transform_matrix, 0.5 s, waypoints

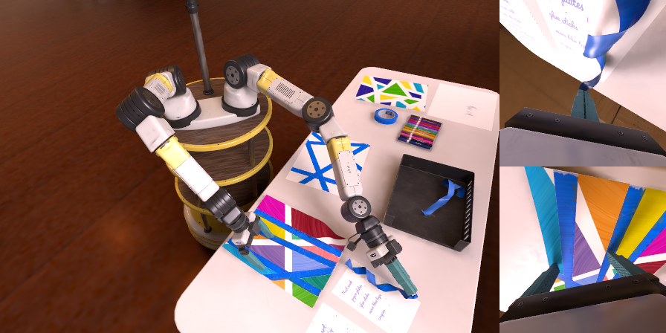R 718 90 17, 24 45 -86, -88 47 0, 110. L 960 457 68, 86 30 -41, -46 81 -37, 1. Camera 1220 3 929, -71 9 -70, 19 98 -7
right matrix: -0.402 -0.884 0.240 0.718 -0.758 0.468 0.455 0.090 -0.514 0.001 -0.858 0.017; gripper: 0.110
left matrix: -0.219 -0.457 0.862 0.960 -0.508 0.808 0.299 0.457 -0.833 -0.372 -0.409 0.068; gripper: 0.001

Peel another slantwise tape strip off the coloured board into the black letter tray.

right matrix: -0.404 -0.885 0.233 0.715 -0.767 0.467 0.440 0.087 -0.497 -0.001 -0.867 0.006
left matrix: -0.252 -0.489 0.835 0.943 -0.534 0.790 0.302 0.472 -0.807 -0.370 -0.460 0.094; gripper: 0.000
